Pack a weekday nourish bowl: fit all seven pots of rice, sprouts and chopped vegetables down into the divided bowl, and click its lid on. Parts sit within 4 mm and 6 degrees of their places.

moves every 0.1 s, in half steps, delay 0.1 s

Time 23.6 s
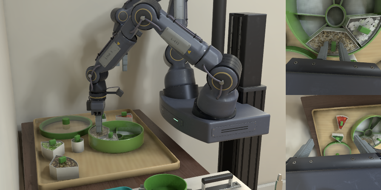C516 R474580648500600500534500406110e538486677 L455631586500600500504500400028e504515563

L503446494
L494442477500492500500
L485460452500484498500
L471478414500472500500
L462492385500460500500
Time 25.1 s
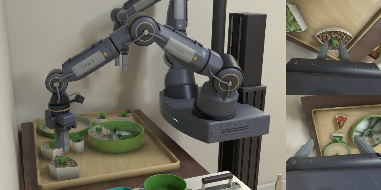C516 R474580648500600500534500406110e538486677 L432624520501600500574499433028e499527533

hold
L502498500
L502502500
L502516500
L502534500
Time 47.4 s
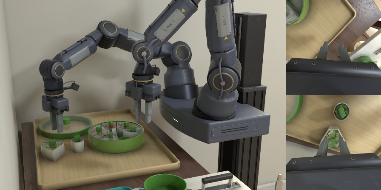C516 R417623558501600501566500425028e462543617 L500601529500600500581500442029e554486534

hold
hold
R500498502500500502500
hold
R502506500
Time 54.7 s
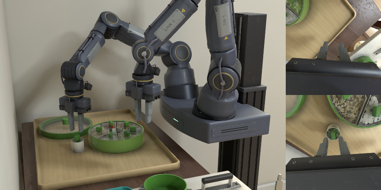C516 R436624566500600500593500463028e463530632 L500601529500600500581500442029e554485534

R502518502500504500500
R502536502500506500500
R502540502500504500500
R502532502500502500479
R502518502
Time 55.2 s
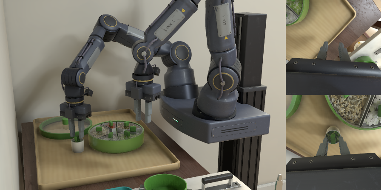C516 R436632566500600500592500460028e461534630 L500601529500600500581500442029e554486534

R500506500
hold
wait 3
R502498500500500500496
R502498500500500500504
hold
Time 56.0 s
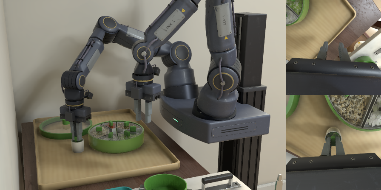C516 R436633566500600500592500460011e461535629 L500601529500600500581500442029e554485534

R502498502
R502492502
R502466502
R502436500
R508422503500498500500
R517424508500492500500e513462524
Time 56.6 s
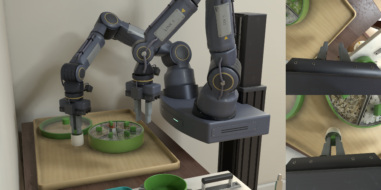C516 R437621566500600500592500460011e464528632 L500601529500600500581500442029e554485534

R542446525500476500500
R568470540500460500500
R589488548500448500500
R599496553500444500500
R605498556500440498500e519470548
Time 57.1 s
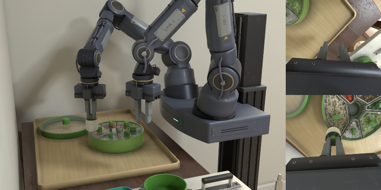C516 R456614577499600499600501498011e469516644 L500601529500600500581500442029e554485534

R595500553502446498500e516478542
R574500542502458500500
R548498525500472500500
R523498511
R508500505500496498500
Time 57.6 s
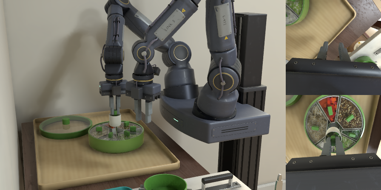C516 R472614586500600500595501531011e472511651 L500601530500600500581500442029e554486534

hold
hold
R502512500
R502526500
R500536500
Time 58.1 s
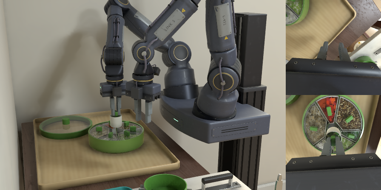C516 R472617586500600500595500531011e471513650 L500601529500600500581500442029e554486534

R500538500
R502540502
R502540502
R502540500
R502536500
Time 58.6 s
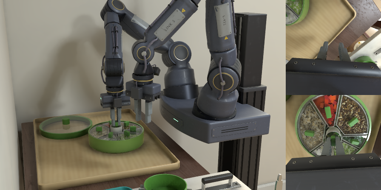C516 R472628586500600500595500531011e467519645 L500601529500600500581500442029e554486534

R502524500
R500510500500500502517
R500502502
hold
R500500502500500500500
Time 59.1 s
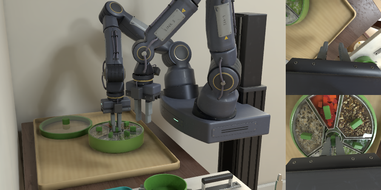C516 R472631586500600500595500531019e466520644 L500601529500600500581500442029e554486534

hold
hold
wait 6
R502472502e504490517
R498448504500502500500
R480446514500512500500
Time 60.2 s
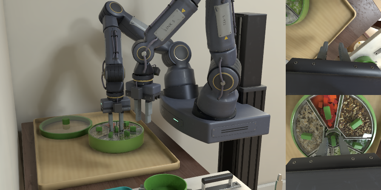C516 R472628586500600500595500531028e468518647 L500601529500600500581500442029e554485534

R459462528500526500524
R426480548500544500500
R400494563500558500500
R390498570500564500500
R389498572500566500500e497514544
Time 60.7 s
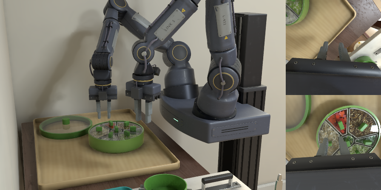C516 R454621597500600500600500495036e470515659 L500601530500600500581500442029e554485534

R385498576500568500500e494520538
R387502572500566500500e489524527
R388514570500566502500e480532516
R396528565502562502500e475542507
R422534552502546502500
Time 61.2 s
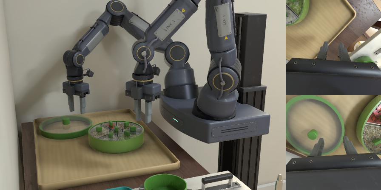C516 R423623617500600500578499437052e466523666 L500601530500600500581500442029e554486534

R450532533500530502500
R478516514500514502500
hold
hold
R504498498500500500500
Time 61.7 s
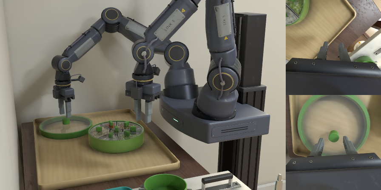C516 R413628623500600500564500423052e464527666 L500601530500600500581500442029e554486534

R502502498
R502518498
R502534500
R502536500
R502532500500500500470
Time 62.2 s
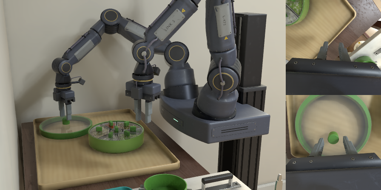C516 R413634623500600500564500423052e462531665 L500601530500600500581500442029e554486534

R502518500
R502506500
hold
hold
hold
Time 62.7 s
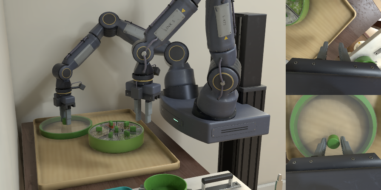C516 R413637623500600500564500423031e461532664 L500601530500600500581500442029e554486534

hold
hold
R506466497
R515432492
R543412473
R573414456
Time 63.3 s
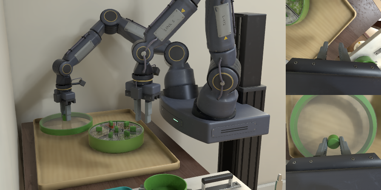C516 R415628622500600500563500423031e466524665 L500601530500600500581500442029e554486534

R593434442e537440490
R602462437
R606482435
R604494437
R606498435
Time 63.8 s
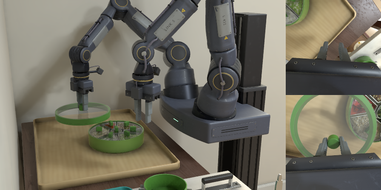C516 R441616606500600500564500423031e474510659 L500601530500600500582500442029e554486534

R608498435
R604498437
R597502440e507492451
R573506456e500500460
R547508471
